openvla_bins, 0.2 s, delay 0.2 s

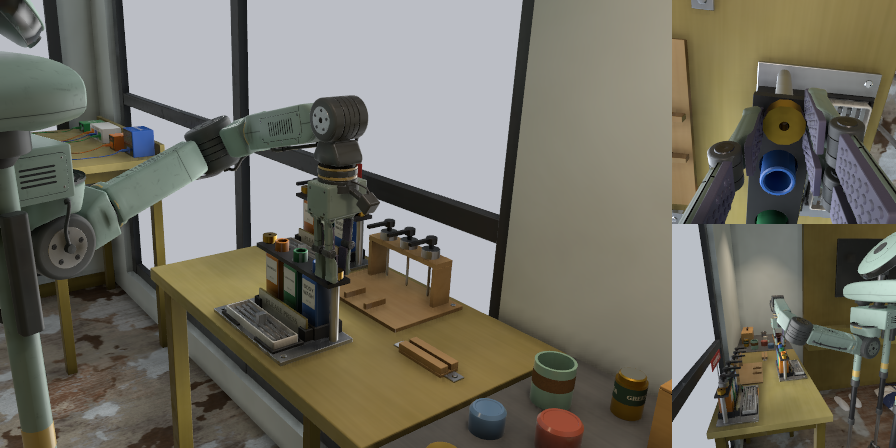R -1 70 1084, -2 95 31, -74 19 -64, 26. Camera 545, 2 -95 -32

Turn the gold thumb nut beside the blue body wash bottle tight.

128 128 128 129 98 118 88
